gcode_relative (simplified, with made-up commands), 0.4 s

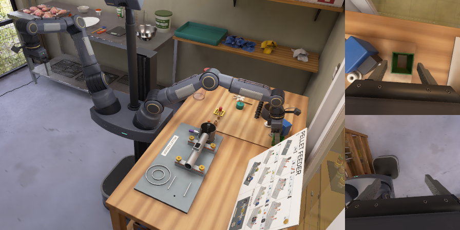R 297 -340 249, 0 0 -100, 0 -100 0, 110. L -24 854 66, -1 31 -95, 100 6 0, 73. Base. Camera 1055 741 910, -72 -31 -62, -44 90 5

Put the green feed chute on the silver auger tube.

T1 G91 G1 X0.0 Y0.4 Z0.1
T2 G91 G1 X0.2 Y1.7 Z-6.2
